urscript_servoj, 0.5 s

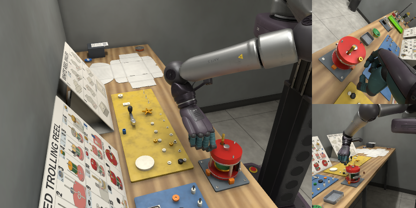R joints -63 102 -65 92 -56 -98 31, 423 225 101, 0 0 -100, -37 93 0, 11, tips 18 28 106, 18 66 108, 7 44 75, -10 41 65, -21 39 60. Torso joints 888. Base. Camera 629 773 614, -11 -84 -53, -99 15 -3
servoj([-1.1028, 1.7854, -1.1404, 1.6050, -0.9783, -1.7126, 0.5378])
rq_move(225)
set_thumb([0.018, 0.028, 0.106])
set_index([0.018, 0.066, 0.108])
set_middle([0.007, 0.044, 0.075])
set_ring([-0.010, 0.041, 0.065])
set_little([-0.021, 0.039, 0.060])
set_torso([0.888])
set_base([0.000, 0.000, 0.0000])

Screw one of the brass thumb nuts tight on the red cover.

servoj([-1.1495, 1.7754, -1.1551, 1.5285, -1.1148, -1.7551, 0.3778])
set_thumb([0.017, 0.028, 0.107])
set_index([0.018, 0.065, 0.108])
set_ring([-0.010, 0.040, 0.066])
set_base([0.000, 0.000, -0.0003])
